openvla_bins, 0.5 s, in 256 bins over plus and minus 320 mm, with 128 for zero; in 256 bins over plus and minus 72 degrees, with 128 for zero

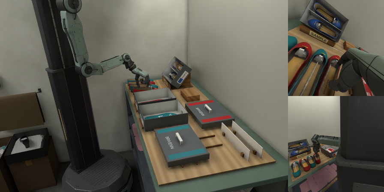R -6 -84 1828, 6 90 42, 99 -1 -12, 31, tips 19 21 149, 20 91 150, 7 52 90, -13 48 80. Base. Camera 767, -7 -91 -41

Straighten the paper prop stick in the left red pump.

129 125 133 153 126 124 69 128 128 128 128 128 128 128 128 128 128 128 128 128 128 128
